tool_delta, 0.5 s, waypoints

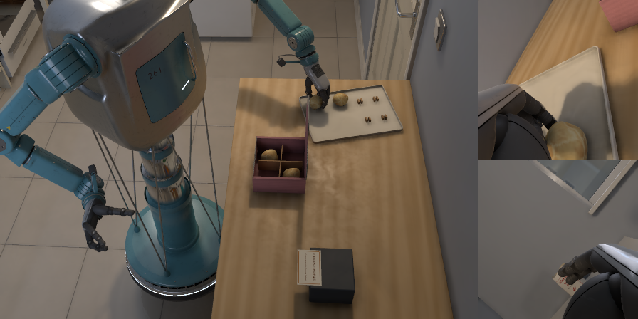R -382 1172 786, 87 -15 -46, -48 -8 -88, 96, tips 15 -12 123, 21 106 124, 4 106 125. L 196 1286 1354, 0 100 0, -64 0 77, 29, tips 15 -16 124, 15 -75 125, 6 -44 71. Base. Camera 1309, -4 76 65, 100 5 0

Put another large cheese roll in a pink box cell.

L531498462501502498484t500493500i500506500m500500495 B500500500
